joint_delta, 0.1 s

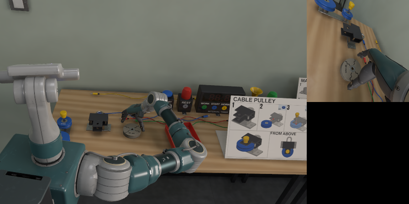R joints 63 46 -63 82 93 -63 -40, 603 -152 855, 1 0 -100, 42 91 1, 96, tips 15 -12 123, 24 104 125, 6 106 125, -9 40 66, -21 39 60. Torso joints 645. Base. Camera -401 -267 1778, 79 2 -61, 11 -99 10

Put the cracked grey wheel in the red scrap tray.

R490497499495497509493500t500500500i500502500m500500500r500500500l500500500 B500500500
